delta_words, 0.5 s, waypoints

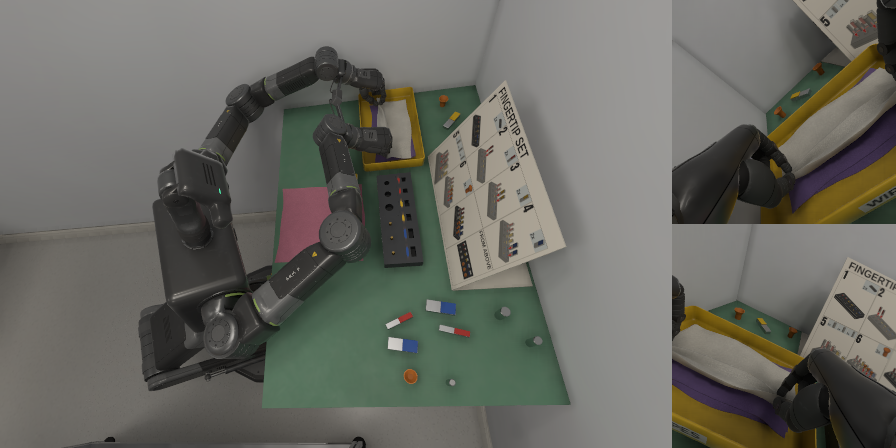R 28 801 658, 19 94 26, 98 -20 0, 0, tips 16 40 122, 16 56 124, 7 45 63, -10 43 56, -22 42 51. L 24 802 848, 22 97 9, -98 22 0, 0, tips 17 -41 122, 17 -55 124, 7 -45 63, -10 -43 56, -22 -42 51. Base. Camera 846, -13 89 45, 99 14 0

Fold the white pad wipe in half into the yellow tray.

R left 5 down 6 tipaway 0t500511496i502489495m500500500r500500500l500500500 L left 5 down 6 tipaway 0t500490496i502513495m500500501r500500500l500500500 B500500500
